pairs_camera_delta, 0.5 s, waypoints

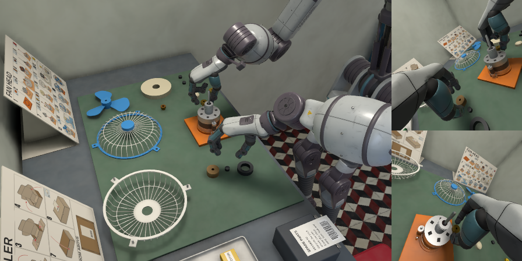R 29 -109 1200, 2 75 66, -100 0 3, 15, tips 21 33 153, 23 83 155, 9 54 91. L 102 61 1023, -19 69 69, 97 25 1, 44, tips 21 -26 153, 34 -90 154, 9 -90 154. Base. Camera 844, -2 -73 -68

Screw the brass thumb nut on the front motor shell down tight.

R: position x=+0 y=+0 z=+0 rotation rx=+0.1 ry=-22.5 rz=-20.6 grip=+1 thumb thumb_x=+0 thumb_y=+0 thumb_z=+0 index index_x=+0 index_y=-1 index_z=+0 middle middle_x=+0 middle_y=+0 middle_z=+1 | L: position x=+0 y=+0 z=+0 rotation rx=+0.0 ry=+0.0 rz=-0.1 grip=-1 thumb thumb_x=+0 thumb_y=+0 thumb_z=+0 middle middle_x=+0 middle_y=+0 middle_z=+0 | base forward=+0 left=+0 turn_left=+0.0
